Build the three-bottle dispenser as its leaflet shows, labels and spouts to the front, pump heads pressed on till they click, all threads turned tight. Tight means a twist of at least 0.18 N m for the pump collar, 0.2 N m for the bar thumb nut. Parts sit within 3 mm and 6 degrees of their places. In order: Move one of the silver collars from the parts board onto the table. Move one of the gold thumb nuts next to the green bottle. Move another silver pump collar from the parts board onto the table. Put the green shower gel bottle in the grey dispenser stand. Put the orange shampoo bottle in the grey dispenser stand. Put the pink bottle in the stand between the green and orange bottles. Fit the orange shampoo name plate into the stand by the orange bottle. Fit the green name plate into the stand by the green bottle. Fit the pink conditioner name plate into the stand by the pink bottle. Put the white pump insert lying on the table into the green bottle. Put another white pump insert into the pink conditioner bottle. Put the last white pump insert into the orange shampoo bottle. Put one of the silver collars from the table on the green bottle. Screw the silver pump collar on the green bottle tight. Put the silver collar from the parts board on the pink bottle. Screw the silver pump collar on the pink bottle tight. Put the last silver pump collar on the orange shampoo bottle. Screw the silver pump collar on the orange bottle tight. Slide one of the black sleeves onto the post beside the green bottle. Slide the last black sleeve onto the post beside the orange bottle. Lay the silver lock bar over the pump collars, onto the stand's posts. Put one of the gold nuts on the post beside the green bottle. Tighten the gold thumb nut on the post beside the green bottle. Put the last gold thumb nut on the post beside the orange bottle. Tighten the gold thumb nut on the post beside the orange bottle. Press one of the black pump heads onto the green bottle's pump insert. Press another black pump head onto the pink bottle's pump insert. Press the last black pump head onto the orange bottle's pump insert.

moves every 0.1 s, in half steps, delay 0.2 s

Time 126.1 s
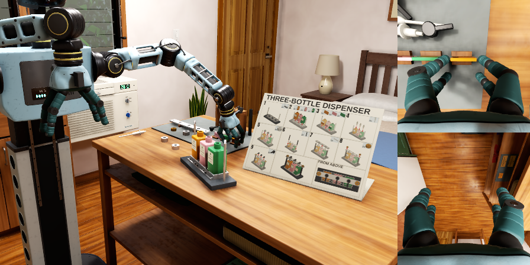C518 R430561453500600500574500568112t519434631i519566631m481566631r481434631e356520466 L539631624522596520567500426049t519533631i519468631m481468631r481532631e468539645

hold
Lt500495500i500505500m500505500r500495500
Lt500496499i500506499m500506499r500493498
Lt500488497i500520495m500519495r500481494
Lt500480493i500532488m500529489r500471488
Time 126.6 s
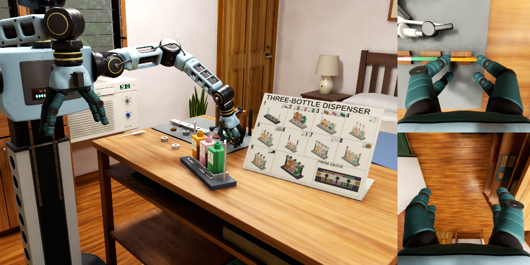C518 R430561453500600500574500568112t519434631i519566631m481566631r481434631e356520466 L539631623522595520567500426042t519529631i519470631m481472631r481528631e468539645

Lt500481494i500530489m500524491r500477491
Lt500483496i500526492m500510497r500490497
Lt500488498i500520495m500496503r500504503
Lt500491499i500515497m500492504r500507504
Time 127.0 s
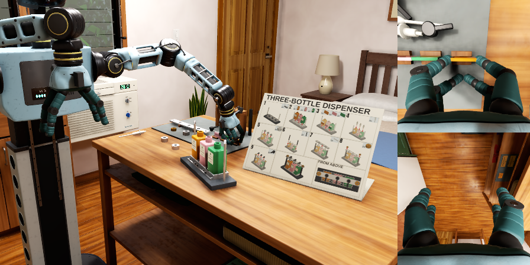C518 R430561453500600500574500568112t519434631i519566631m481566631r481434631e356520466 L539631623522595520567500426038t519527630i519472631m481494624r481506624e468539645

Lt500493499i500512497m500490503r500510504
Lt500494499i500510498m500490503r500510503
Lt500495499i500508498m500492502r500508502
L498488501t500496500i500506499m500493502r500507502
